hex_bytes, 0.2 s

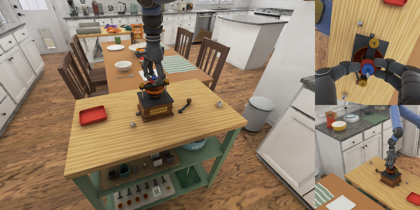R -17 339 617, 0 100 -1, -50 1 87, 31, tips 0 -28 158, 15 24 160, -15 27 160. Base. Head -3 38. Camera 526, 0 62 79, 100 0 0

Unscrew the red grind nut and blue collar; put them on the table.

7F68047F97EE7E833CE588008267E88007E67E88007E77F5800800800800800
